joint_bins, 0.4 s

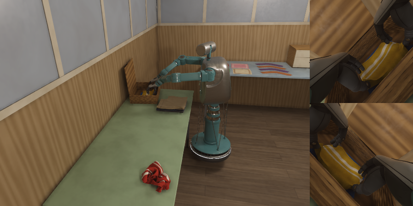R joints 101 20 -114 72 52 -36 68, 691 -90 69, 17 5 -98, 96 22 17, 37, tips 15 21 124, 21 72 125, 4 72 125. L joints 99 14 -111 74 44 -51 83, 678 59 69, 18 -1 -98, -98 5 -18, 36, tips 15 -21 125, 21 -73 125, 4 -73 125. Torso joints 254. Base. Camera 161 2298 1040, 19 -88 -43, -98 -19 -3

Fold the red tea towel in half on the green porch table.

129 130 128 132 127 126 130 97 128 128 128 128 128 128 128 128 128 132 128 124 132 129 128 132 96 128 128 128 128 128 128 128 128 128 128 128 128 128
